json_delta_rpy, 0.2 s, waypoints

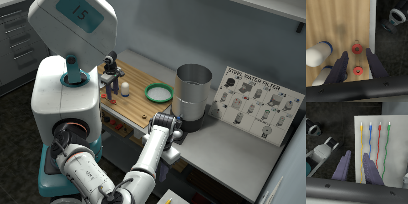R 332 -254 273, 0 0 -100, 54 -84 0, 32. L 209 446 70, 0 0 -100, -67 -74 -1, 48. Base. Camera 170 -800 1119, 17 73 -66, 98 -18 5

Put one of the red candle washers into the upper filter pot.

{"right": {"position": {"x": 0.3, "y": 0.1, "z": 0.2}}, "left": {"position": {"x": -0.1, "y": -0.7, "z": -18.3}, "rotation": {"roll": 0.0, "pitch": 0.0, "yaw": -0.4}}, "base": {"forward": 0.1, "left": 0.0, "turn_left": 0.0}}
